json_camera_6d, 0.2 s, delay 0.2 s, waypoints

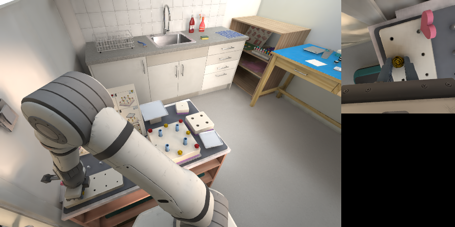R -390 346 640, -20 74 64, -22 -67 71, 24. Base. Camera 744, 0 -72 -69
{"arm": {"position": [-0.390, 0.346, 0.640], "rotation": [-0.954, -0.001, -0.299, -0.221, -0.671, 0.708], "gripper": 0.024}, "base": [0.000, 0.000, 0.000]}

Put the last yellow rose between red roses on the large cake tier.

{"arm": {"position": [-0.386, 0.326, 0.626], "rotation": [-0.952, -0.008, -0.306, -0.221, -0.673, 0.706], "gripper": 0.021}, "base": [0.000, 0.000, 0.000]}
